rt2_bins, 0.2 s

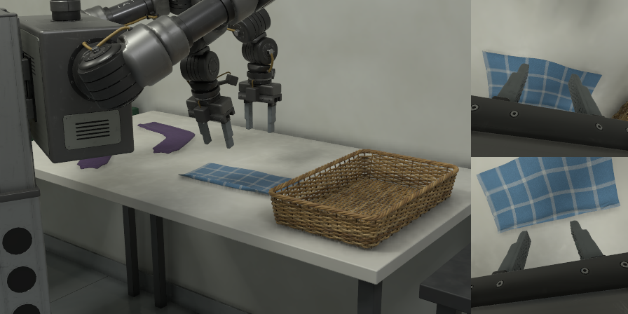R 406 -1 125, 27 14 -95, 47 -88 0, 60. L 571 85 123, 0 1 -100, 47 -88 0, 60. Base. Camera -296 -1560 590, 42 86 -29, 90 -44 -2

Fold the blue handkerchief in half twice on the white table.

0 131 129 116 128 128 129 115 119 124 116 128 128 128 116 128 128 128
